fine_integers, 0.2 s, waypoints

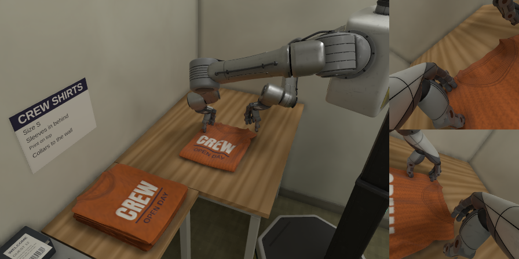R 441 23 87, -7 4 -100, 87 -48 -8, 59, tips 12 13 134, 24 89 135, 6 89 136, -12 89 131. L 647 103 24, 0 0 -100, -32 95 0, 60, tips 12 -13 134, 25 -89 135, 7 -89 135, -11 -89 131. Base. Camera -167 1043 854, 57 -59 -56, -72 -70 0
44078,2271,8701,-26477,-15609,569,5917,1248,1328,13383,2440,8875,13536,643,8856,13551,-1162,8929,13134,64710,10317,2383,-5131,30991,-15,6007,1237,-1271,13400,2454,-8890,13535,658,-8904,13529,-1136,-8932,13138,0,0,0

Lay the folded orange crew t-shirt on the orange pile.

44512,2809,8320,-27578,-14061,430,5934,1225,1302,13383,2438,8892,13537,644,8864,13549,-1164,8910,13132,64702,10342,2174,-5143,31007,5,6172,1252,-1137,13353,2443,-8883,13537,654,-9079,13563,-1133,-8899,13139,3,0,0
